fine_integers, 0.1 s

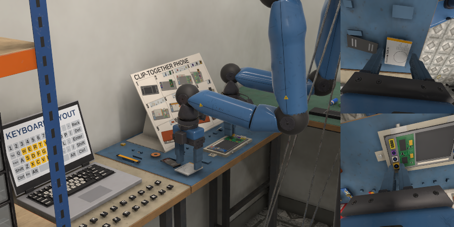R 378 -37 28, 0 0 -100, 0 100 0, 13. L 336 278 34, 0 1 -100, -100 9 0, 65. Base. Camera -528 1428 706, 60 -73 -33, -78 -62 -3
37807,-3653,2764,-6,-31414,-50,1309,33649,27811,3375,-21155,23218,99,6499,0,0,0

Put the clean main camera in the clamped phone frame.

37846,-3672,2567,-7,-31411,-48,927,33709,27911,2461,-21172,23225,57,6499,-18,-16,-1
